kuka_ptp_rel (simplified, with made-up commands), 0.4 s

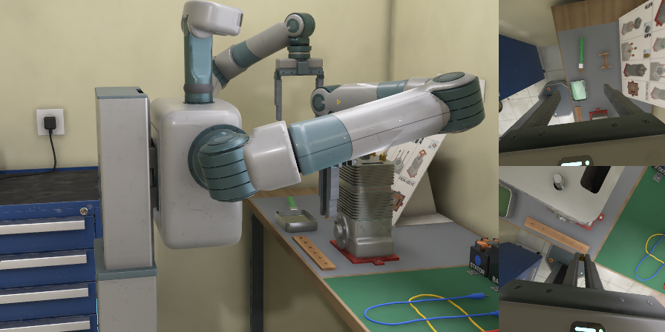R joints 106 14 -88 132 -75 84 -80, 357 2 998, 1 0 -100, 29 -96 0, 13. L joints 131 72 -96 115 117 -114 -43, 421 434 1165, 0 0 -100, 100 -2 0, 108. Torso joints 651. Base. Camera -190 -1444 1428, 23 95 -21, 97 -24 0

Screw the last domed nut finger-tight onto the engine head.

R: PTP_REL {A1 4.41, A2 -1.87, A3 9.35, A4 -13.59, A5 9.13, A6 10.53, A7 -28.44}
R: GRIP(0.0)
L: PTP_REL {A1 -0.04, A2 0.02, A3 -0.02, A4 -0.06, A5 -0.05, A6 0.01, A7 -0.09}
